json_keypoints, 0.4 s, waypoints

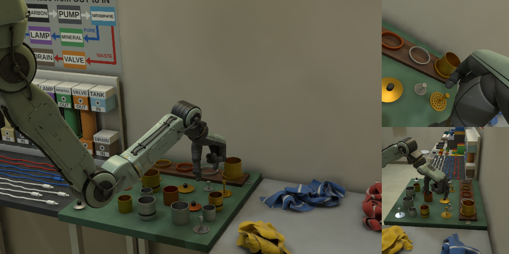R 711 -51 104, 1 0 -100, 100 7 1, 50, tips 20 9 148, 19 103 150, 8 52 89, -13 48 80. Base. Camera -595 -1107 895, 71 61 -36, 64 -77 -4
{"arm": {"points": [710.4, -50.8, 224.2, 676.6, -53.0, 104.0, 746.1, -48.2, 104.5], "thumb": [19.5, 8.9, 148.4], "index": [19.3, 103.0, 149.8], "middle": [7.9, 52.3, 89.2], "ring": [-13.3, 48.4, 79.7]}, "base": [0.0, 0.0, 0.000]}

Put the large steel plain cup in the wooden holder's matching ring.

{"arm": {"points": [548.6, -69.5, 202.2, 513.6, -68.8, 82.3, 583.4, -70.3, 82.2], "thumb": [19.7, 8.6, 148.4], "index": [19.3, 103.2, 149.8], "middle": [7.9, 52.7, 88.8], "ring": [-13.5, 48.7, 79.3]}, "base": [0.1, 0.0, 0.000]}
